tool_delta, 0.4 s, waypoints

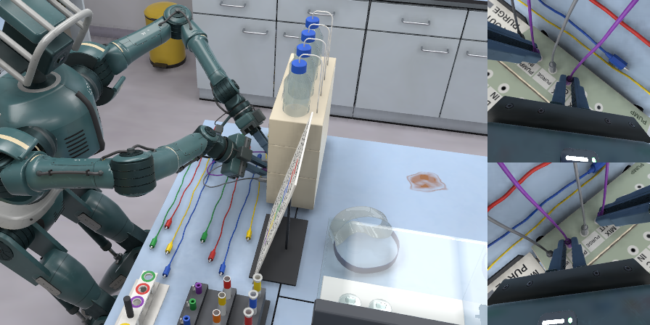R 51 974 1158, 75 63 20, 19 -50 85, 12. L 73 974 1244, 59 63 -50, 20 49 85, 12. Base. Camera 1048, 0 64 77, 100 0 0

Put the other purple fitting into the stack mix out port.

R498500501500496500515 L499500500500496500515 B502500499
